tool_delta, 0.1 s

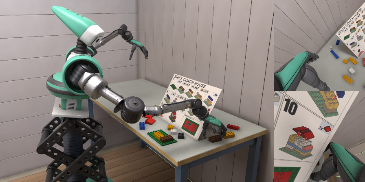R 391 633 1231, 5 100 1, 100 -5 7, 77, tips 15 1 124, 24 92 126, 6 93 125, -10 40 66, -21 39 59. L 7 314 1802, 0 100 0, -97 0 -23, 96, tips 15 12 123, 21 -106 124, 4 -106 125, -13 -107 122, -28 -104 102. Base. Camera 1426, 0 30 96, 100 1 0

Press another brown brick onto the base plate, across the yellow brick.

R500500500500500500501t500500500i500500500m500499500r500500500l499500500 L500500500 B500500500
